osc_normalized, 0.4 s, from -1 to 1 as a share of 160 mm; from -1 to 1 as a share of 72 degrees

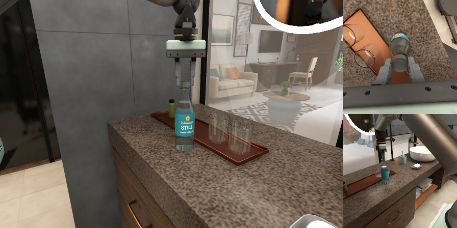R 644 -45 227, 0 0 -100, -89 47 0, 30. Camera 286 -545 318, 50 81 -30, 85 -53 -1

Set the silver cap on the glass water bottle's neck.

[-0.001, 0.001, -0.022, 0.002, -0.003, -0.663, 1.00]
